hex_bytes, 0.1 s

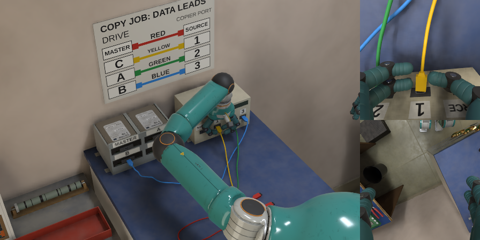R 517 966 1210, 0 100 0, -100 0 -4, 126, tips 0 -75 146, 12 74 147, -12 74 147. L 93 1255 1479, -2 99 16, -96 3 -29, 18, tips 0 18 130, 12 -17 131, -12 -16 130. Base. Camera 1290, -2 63 78, 100 4 0

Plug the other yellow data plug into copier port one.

800800800800800800000800800800800800800800800800800800800800800800E708007C780080083D800800832800800800800
